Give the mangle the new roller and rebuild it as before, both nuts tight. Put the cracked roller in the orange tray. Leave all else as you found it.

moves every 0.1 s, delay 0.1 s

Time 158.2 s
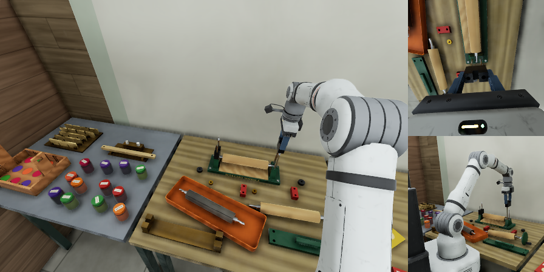C540 R581634395500600500527500596052e559549309

R500507500
R500507500
R500507500
R500507500
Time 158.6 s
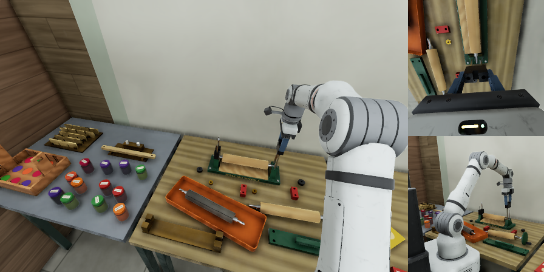C540 R581637395500600500527500596052e560550309

R500507500
R500507499
R500507499
R500506500
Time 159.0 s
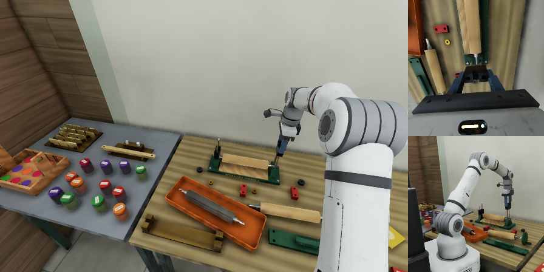C540 R581639395500600500527500596052e560551310

R500507500
R500507500
hold
hold
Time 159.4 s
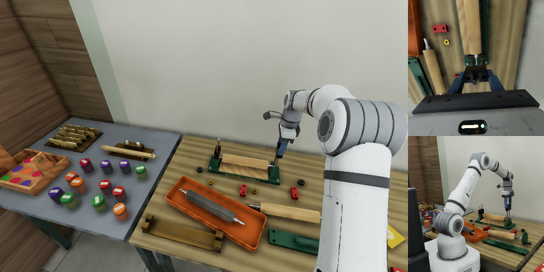C540 R581642395500600500527500596052e560551311

hold
R500511500
R500522500
R500531500
R500532500
